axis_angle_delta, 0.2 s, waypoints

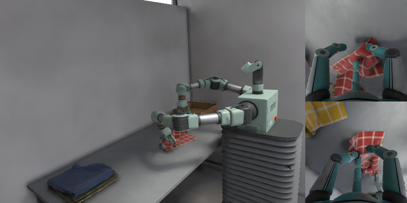R 576 30 930, 0 0 -100, -66 75 0, 18, tips 0 -4 144, 31 18 146, -7 10 145. L 501 324 823, -15 -27 -95, 45 84 -31, 55, tips 0 36 146, 31 -18 146, -31 -18 147. Base. Camera -368 1459 1492, 64 -73 -24, -76 -64 -8

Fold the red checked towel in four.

right position: 0.0 0.0 0.0; rotation: -0.48 -0.65 -0.59 0.2; gripper: 0.3; thumb: 0.0 0.6 -0.4; index: 0.0 0.0 0.0; middle: 0.9 -1.1 -0.7
left position: 0.0 0.0 -0.6; gripper: 5.5; thumb: 0.0 0.0 0.0; index: 0.0 0.0 0.0; middle: 0.0 0.0 0.1
base: 0.0 0.0 0.0
